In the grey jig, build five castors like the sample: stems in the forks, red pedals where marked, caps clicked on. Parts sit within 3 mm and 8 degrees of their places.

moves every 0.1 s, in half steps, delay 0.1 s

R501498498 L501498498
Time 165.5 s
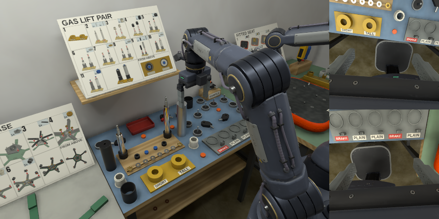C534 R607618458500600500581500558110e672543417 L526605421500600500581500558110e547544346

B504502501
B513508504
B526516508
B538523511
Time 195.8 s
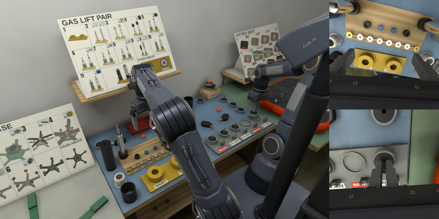C534 R621670493500600500584500555007e637573426 L479636429500600500577500564110e506576356

hold
R501498498
hold
hold
R500504497
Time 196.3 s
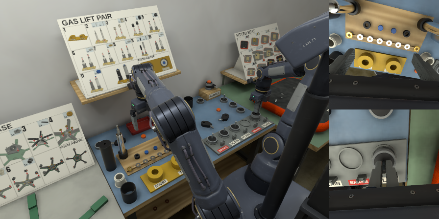C534 R622670492500600500584500555007e638573426 L479636430500600500577500564110e506576356

R501512498
R501514498
R501512498
R500510497
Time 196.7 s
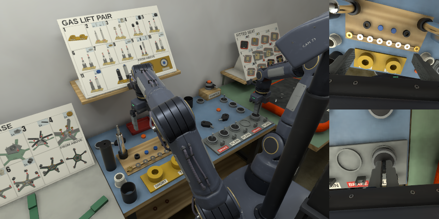C534 R622673492500600500584500555007e637574427 L479636430500600500577500564110e506576356

R500512497
hold
hold
hold
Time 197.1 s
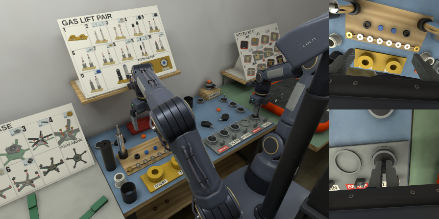C534 R622674492500600500584500555007e637574428 L479636430500600500577500564110e506576356

R501500498500500500514
hold
hold
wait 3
R501486498
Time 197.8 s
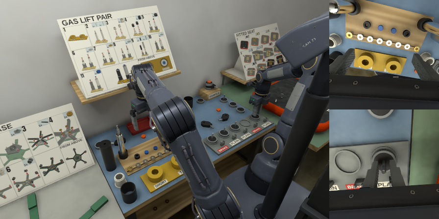C534 R622675492500600500584500555021e637574428 L479636430500600500577500564110e506576356

R501464498
R499450502
R495446504
R486458519500500500503
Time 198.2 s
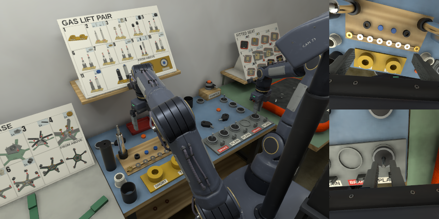C534 R622668493500600500584500555021e638573425 L479636429500600500577500564110e506576356

R472480542
R458498566500500500509
R448506583
R442508591
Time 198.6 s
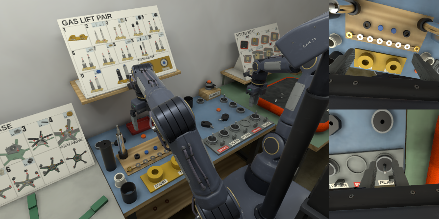C534 R615663503500600500584500555030e633575436 L479636430500600500577500564110e506576356

R440510593
R440510593
R442510591
R440512593
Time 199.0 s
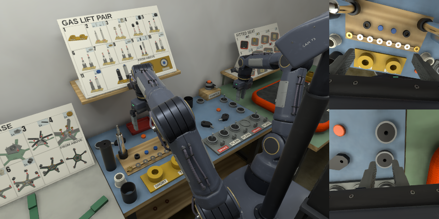C534 R605665521500600499584500555030e625580450 L479636430500600500577500564110e506576356

R443512589
R451510578
R463506557
R479502532
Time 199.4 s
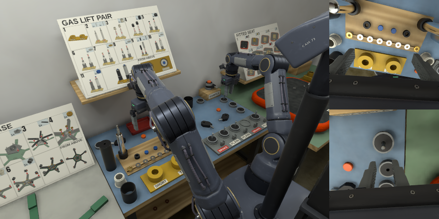C534 R592668542500600499584500555030e613594469 L479636430500600500577500564110e506576356

hold
R499498502
hold
hold
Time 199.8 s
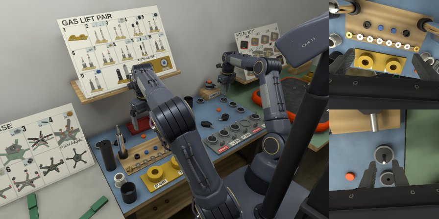C534 R590669545500600500584500555030e612596471 L479636430500600500577500564110e506576356

R501516498
R501532498
R501538498
R500530497
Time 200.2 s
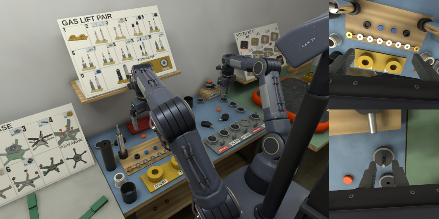C534 R590674545500600500584500555030e612597472 L479636430500600500577500564110e506576356

R500520497
R500510497
hold
hold
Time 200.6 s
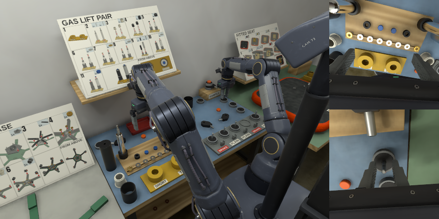C534 R590677545500600500584500555030e612597472 L479636430500600500577500564110e506576356

R501498498500500500470
hold
hold
hold
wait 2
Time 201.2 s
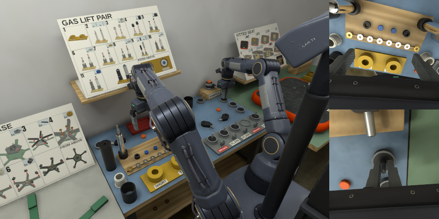C534 R590677545500600500584500555007e612597472 L479636430500600500577500564110e506576356

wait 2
R500494497
R500480497
R501464491
R507462473
